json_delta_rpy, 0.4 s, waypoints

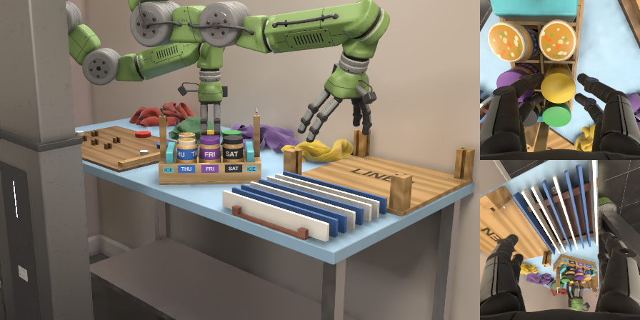R 290 -607 222, 11 33 -94, -95 31 0, 126, tips 18 -74 147, 18 74 147, -18 74 147, -18 -74 147. L 364 -123 121, 0 -1 -100, 69 72 -1, 51, tips 19 34 147, 18 -33 147, -18 -34 147, -18 34 147. Base. Camera -818 -1402 532, 69 67 -27, 70 -71 0

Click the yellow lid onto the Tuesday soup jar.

{"right": {"position": {"x": -0.1, "y": -1.1, "z": -0.6}, "rotation": {"roll": 0.1, "pitch": 0.0, "yaw": 0.0}, "index": {"index_x": 0.0, "index_y": -0.1, "index_z": 0.0}, "middle": {"middle_x": 0.0, "middle_y": -0.1, "middle_z": 0.0}, "ring": {"ring_x": 0.0, "ring_y": 0.1, "ring_z": 0.0}}, "left": {"position": {"x": -2.1, "y": -0.9, "z": 18.4}, "rotation": {"roll": 0.3, "pitch": -0.2, "yaw": 0.3}, "grip": 0.52, "index": {"index_x": 0.0, "index_y": -13.5, "index_z": 0.0}, "middle": {"middle_x": 0.0, "middle_y": 0.1, "middle_z": 0.1}, "ring": {"ring_x": 0.0, "ring_y": -0.1, "ring_z": 0.1}}, "base": {"forward": -0.1, "left": 0.0, "turn_left": 0.0}}
